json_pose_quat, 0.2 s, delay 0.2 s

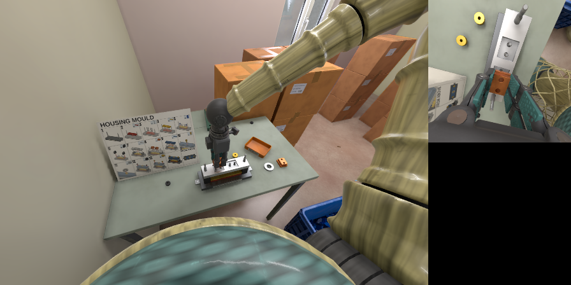R 479 -119 143, -1 0 -100, -100 -5 1, 31. Base. Head -13 46. Camera 129 -19 624, 68 -16 -72, -23 -97 0
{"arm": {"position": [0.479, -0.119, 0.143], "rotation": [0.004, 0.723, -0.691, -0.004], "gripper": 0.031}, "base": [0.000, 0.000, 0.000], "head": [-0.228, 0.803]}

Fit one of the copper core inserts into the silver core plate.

{"arm": {"position": [0.479, -0.119, 0.141], "rotation": [0.004, 0.723, -0.690, -0.003], "gripper": 0.022}}
